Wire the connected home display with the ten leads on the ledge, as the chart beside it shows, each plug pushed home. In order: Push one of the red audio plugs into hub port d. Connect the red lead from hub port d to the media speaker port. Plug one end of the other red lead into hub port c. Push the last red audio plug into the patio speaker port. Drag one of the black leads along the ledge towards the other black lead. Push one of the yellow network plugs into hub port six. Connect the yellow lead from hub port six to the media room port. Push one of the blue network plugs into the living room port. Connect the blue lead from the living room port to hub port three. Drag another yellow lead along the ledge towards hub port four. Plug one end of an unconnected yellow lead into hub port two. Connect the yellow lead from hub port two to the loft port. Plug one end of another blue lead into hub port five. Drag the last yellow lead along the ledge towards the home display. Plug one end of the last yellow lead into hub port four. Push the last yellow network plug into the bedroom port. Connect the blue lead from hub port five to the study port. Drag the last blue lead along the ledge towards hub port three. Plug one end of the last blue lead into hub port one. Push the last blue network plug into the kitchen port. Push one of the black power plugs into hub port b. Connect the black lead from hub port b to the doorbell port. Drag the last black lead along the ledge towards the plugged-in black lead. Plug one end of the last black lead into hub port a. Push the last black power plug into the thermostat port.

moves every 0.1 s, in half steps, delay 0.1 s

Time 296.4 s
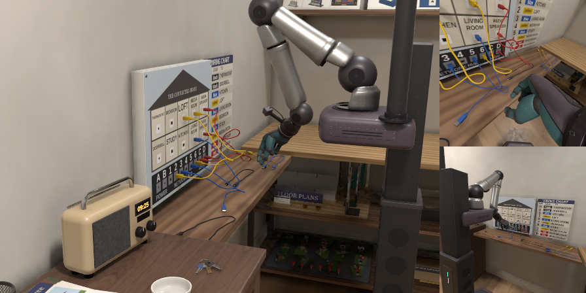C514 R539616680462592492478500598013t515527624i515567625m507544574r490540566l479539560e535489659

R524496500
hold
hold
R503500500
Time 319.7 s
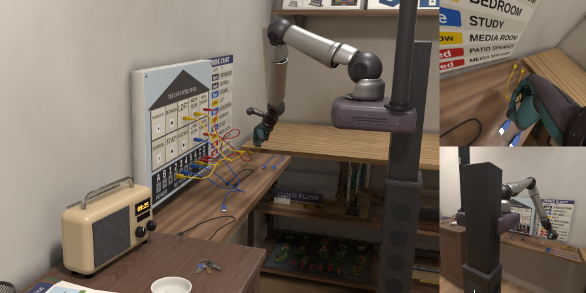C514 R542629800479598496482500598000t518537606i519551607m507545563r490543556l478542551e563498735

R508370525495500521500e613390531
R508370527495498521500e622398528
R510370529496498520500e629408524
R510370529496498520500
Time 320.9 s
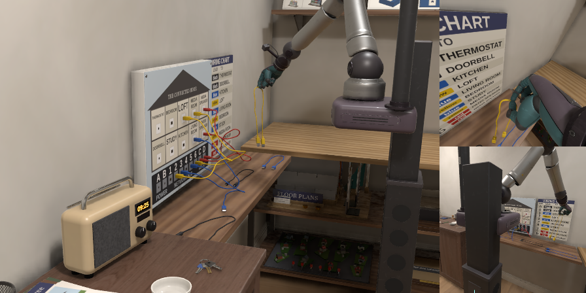C514 R545567815455589492482500598000t518537606i519551607m507545563r490543556l478542551e629469744

R502442514500498503500
R502458509
R501474504
hold
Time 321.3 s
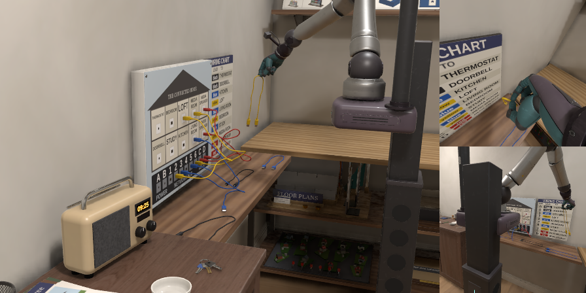C514 R546557818454588491481500598000t518537606i519551607m507545563r490543556l478542551e635470744

hold
hold
hold
hold
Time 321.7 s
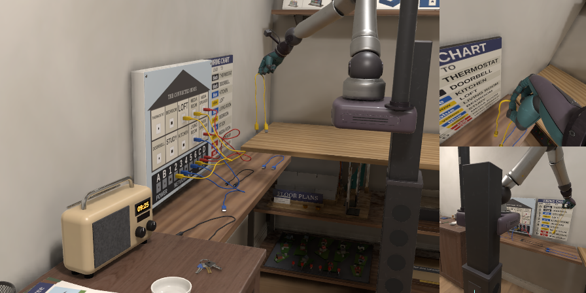C514 R546556818454588491481500598000t518537606i519551607m507545563r490543556l478542551e635470744

hold
hold
hold
hold
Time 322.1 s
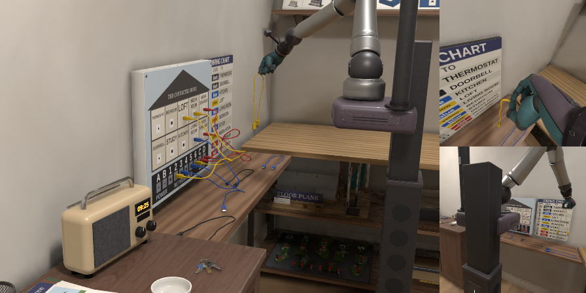C514 R546556818454588491481500598000t518537606i519551607m507545563r490543556l478542551e635470744

hold
hold
hold
hold
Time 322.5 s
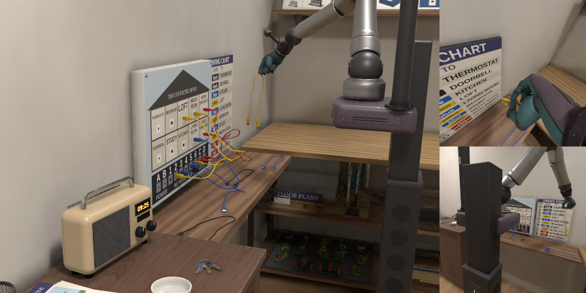C514 R546556818454588491481500598000t518537606i519551607m507545563r490543556l478542551e635470744

hold
hold
hold
hold
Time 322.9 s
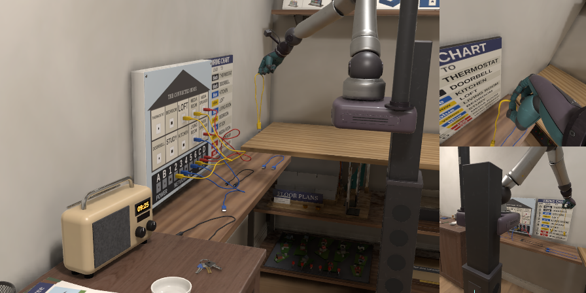C514 R546556818454588491481500598000t518537606i519551607m507545563r490543556l478542551e635470744

hold
hold
hold
hold
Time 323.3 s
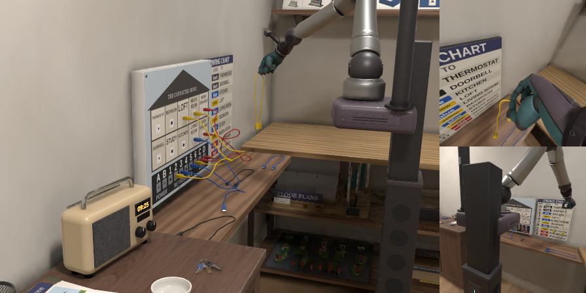C514 R546556818454588491481500598000t518537606i519551607m507545563r490543556l478542551e635470744

hold
hold
hold
hold
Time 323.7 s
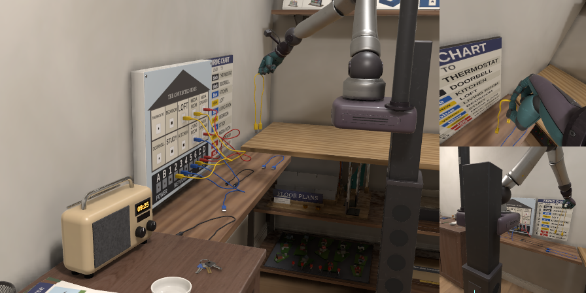C514 R546556818454588491481500598000t518537606i519551607m507545563r490543556l478542551e635470744

hold
hold
hold
hold
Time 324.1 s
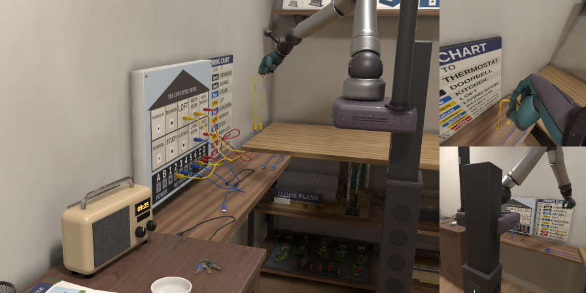C514 R546556818454588491481500598000t518537606i519551607m507545563r490543556l478542551e635470744

hold
hold
hold
hold
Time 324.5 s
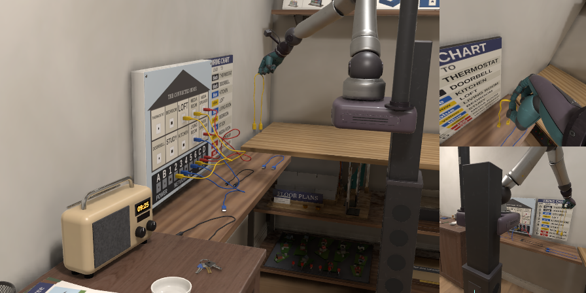C514 R546556818454588491481500598000t518537606i519551607m507545563r490543556l478542551e635470744

hold
hold
hold
hold
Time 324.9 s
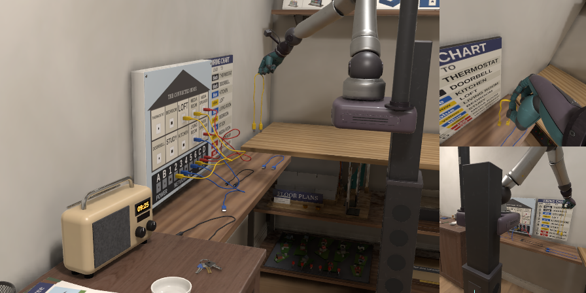C514 R546556818454588491481500598000t518537606i519551607m507545563r490543556l478542551e635470744

hold
hold
hold
hold
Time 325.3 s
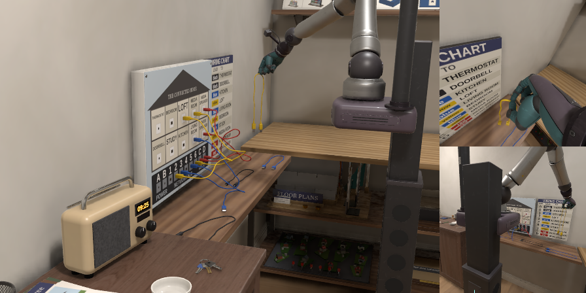C514 R546556818454588491481500598000t518537606i519551607m507545563r490543556l478542551e635470744

hold
hold
hold
hold
B498505500
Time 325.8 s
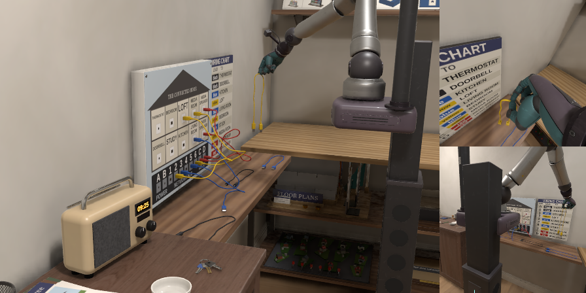C514 R546556818454588491481500598000t518537606i519551607m507545563r490543556l478542551e635470744

B494515500
B488528500
B483541500
B480550500
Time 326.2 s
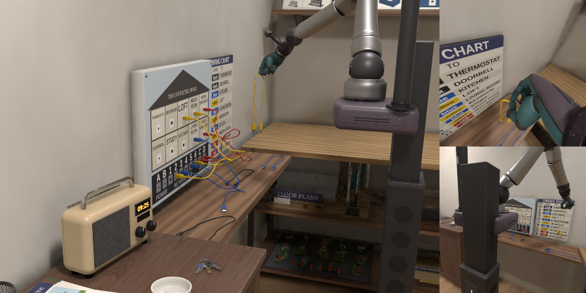C514 R546556810454588491481500598000t518537606i519551607m507545563r490543556l478542551e636469732

B478557500
B476559500
B476559500
R503498500 B477556500
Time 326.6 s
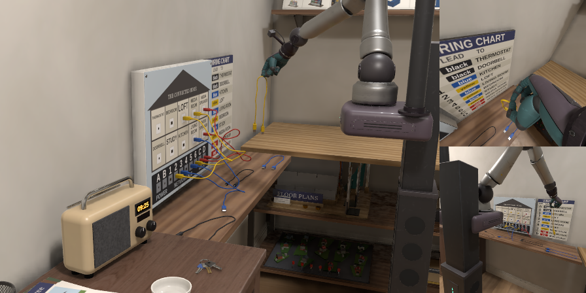C514 R547556784454588491481500598000t518537606i519551607m507545563r490543556l478542551e637470706

B479551500
B483542501
B488531501
B493518500
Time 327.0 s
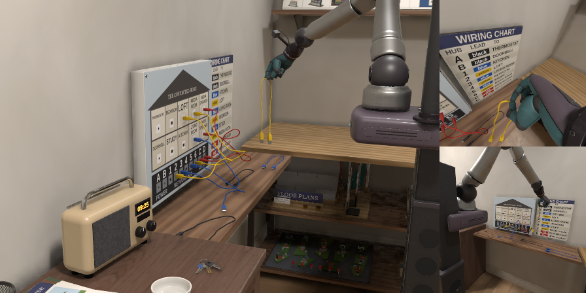C514 R549555761454588491481500598000t518537606i519551607m507545563r490543556l478542551e638470687

hold
hold
hold
hold
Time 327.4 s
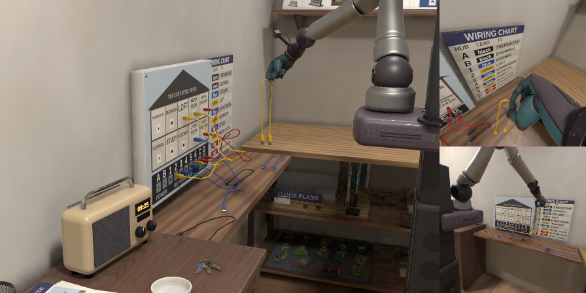C514 R549556759454588491481500598000t518537606i519551607m507545563r490543556l478542551e639470685

hold
hold
hold
hold
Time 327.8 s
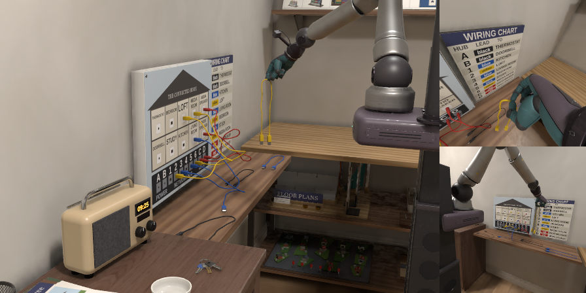C514 R549556759454588491481500598000t518537606i519551607m507545563r490543556l478542551e639470685

hold
hold
hold
hold
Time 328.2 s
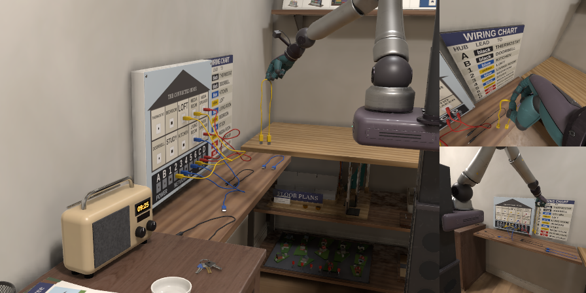C514 R549556759454588491481500598000t518537606i519551607m507545563r490543556l478542551e639470685

R503496489
R507496478499500501500
R509494462498500504500
R511494450
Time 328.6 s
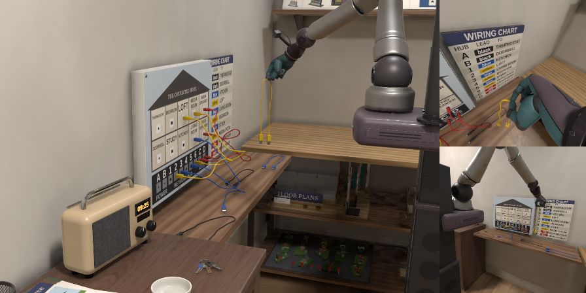C514 R549556757454588491481500598000t518537606i519551607m507545563r490543556l478542551e639468683

R511490434498500507500
R512490423498500507500
R510488406497498508500
R508488394497500508500
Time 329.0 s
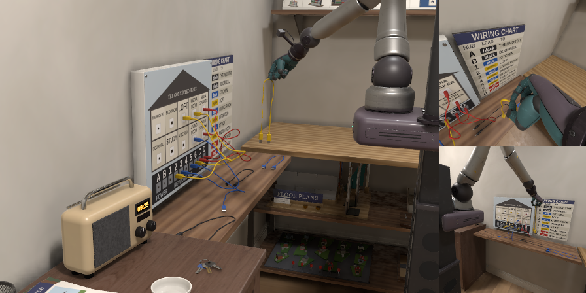C514 R550554747450586490481500598000t518537606i519551607m507545563r490543556l478542551e640462675

R507488379498500510500
R502490367499500511500
R497490358499500511500
R490492356499502511500
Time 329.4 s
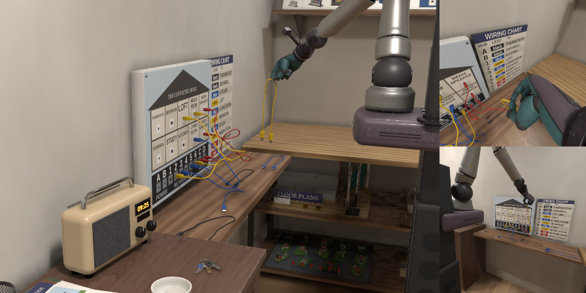C514 R551552727445583490481500598000t518537606i519551607m507545563r490543556l478542551e636454657

R484494359501502510500
R478496364502504509500
R475496378502504509500
R474496392504504507500
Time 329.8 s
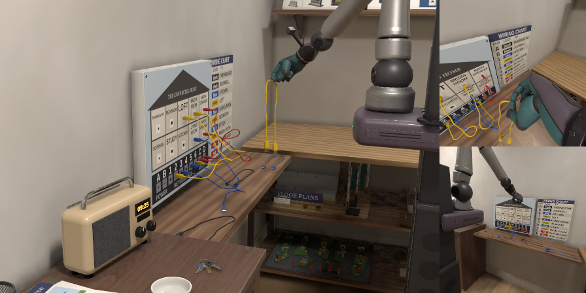C514 R547551703441580491483498599000t518537606i519551607m507545563r490543556l478542551e628449636

R473496401502504506500t501507497
R472498405502504506500
R469498402502504506500
R465500397502504506500i501493496
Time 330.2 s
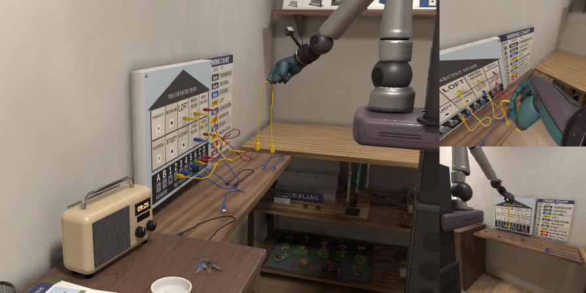C514 R542551686437578495485495599000t518538606i519551607m507545563r490543556l478542551e629448628

R457500386502504506500
R450500378502504506500t501507496
R444502373501506504500t500508496
R441502373500506506500
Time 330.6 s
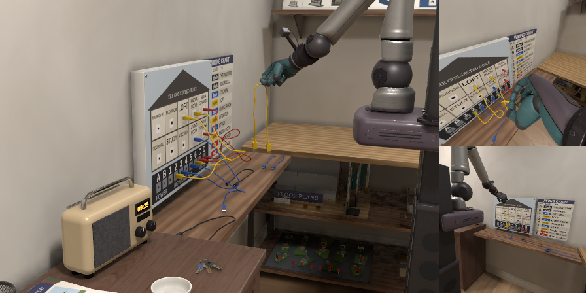C514 R534550668434576498488492599000t518538606i521550608m507545563r490543556l478542551e628449630

R436504374500506506500
R434504374500504506500e392520572
R429502378500504506500
R426502381497504505500
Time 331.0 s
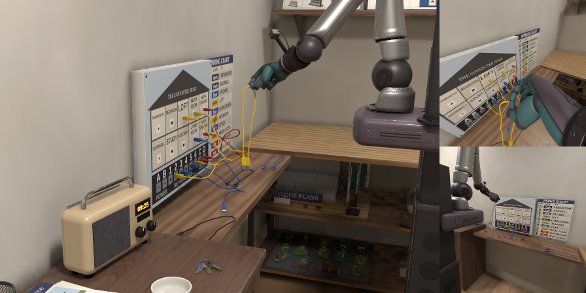C514 R522551647432574500491491599000t518538606i521551608m507545563r490543556l478542551e612451642

R422502385497504505500
R416504387494504505500
R410504393493506507500
R405506400490506506500
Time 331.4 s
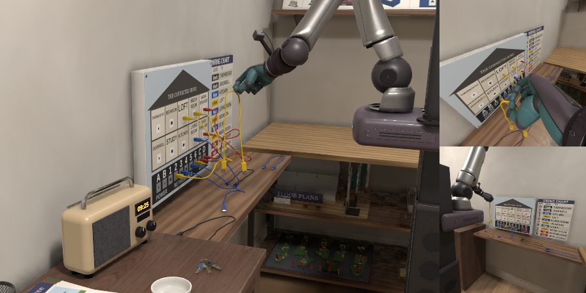C514 R508551627430572501494493600000t518538606i521551608m507545563r490543556l478542551e590459645

R402508408490506506500
R397510415487506506500
R393512422483508507500
R391518428480508507500
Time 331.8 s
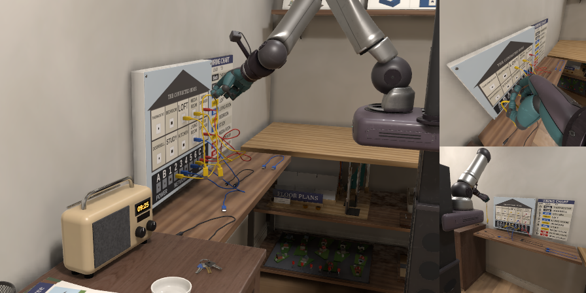C514 R487553610428569499499501600000t518538607i521551608m507545563r490543556l478542551e572470640

R390526437477510510500
R397536447475512511500
R406546458472512514500
R420558470472512511500
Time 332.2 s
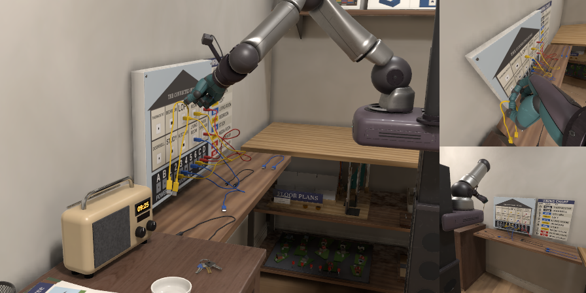C514 R471558601425565495505513599000t518538607i521551608m507545563r490543556l478542551e559483634

R432570483474512510500e447580488
R446580497476512506500
R464590511479512503500
R482598522480512499500
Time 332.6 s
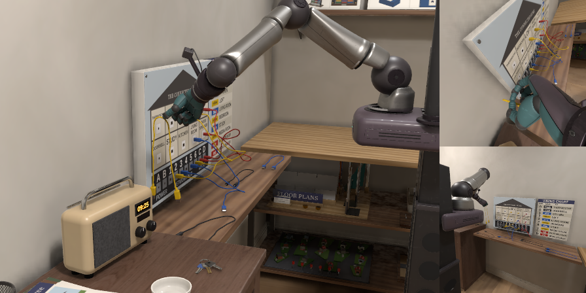C514 R459570598421561492511527596000t518538607i521551608m507545563r490543556l478542551e551496633

R498604537482510495500
R513606547484508488500
R526606562488506481500
R535604573492504475500
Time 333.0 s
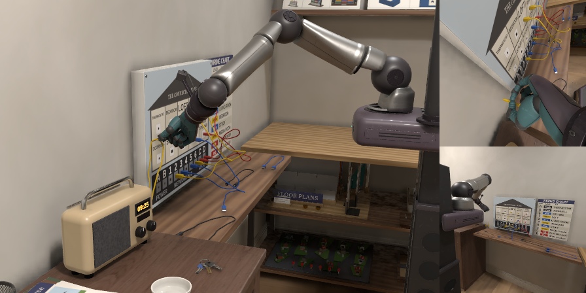C514 R458588604423563490518536591000t518538607i521551608m507545563r490543556l478542551e548504637

R543600582496502471500
R546594588499500469500
R550588595502498469500
R552584598502498469500
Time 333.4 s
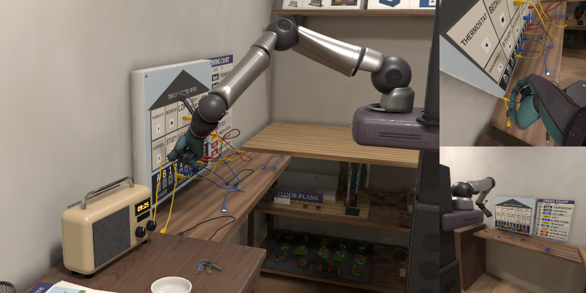C514 R467607619436576490526534590000t518538607i521551608m507545563r490543556l478542551e548509647

R554580602503498470500
R555576604505498469500
R555574604506496471500
R555572604506496471500
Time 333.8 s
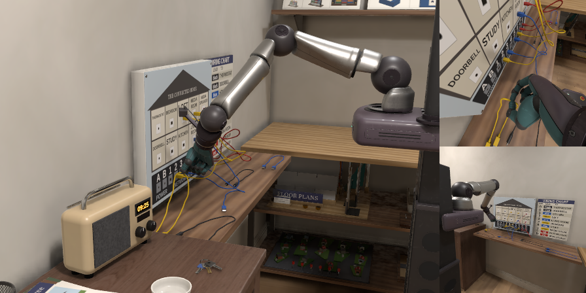C514 R475619634448585490529528591000t518538607i521551608m507545563r490543556l478542551e549514656

R554572602507496472500
R552570601507494472500
R551568596507494472500
R548566593509494474500
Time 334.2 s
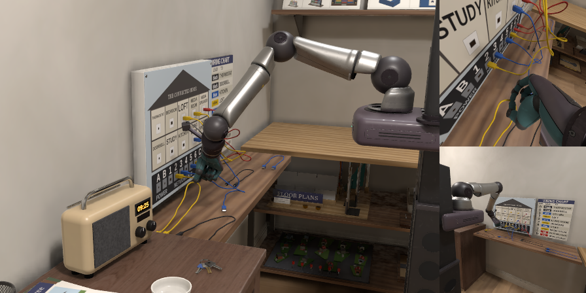C514 R485633653465593492531519593000t518538607i521551608m507545563r490543556l478542551e550519664

R547566586509494474500
R544566579509492474500
R538562570510492475500
R532556560510492478500
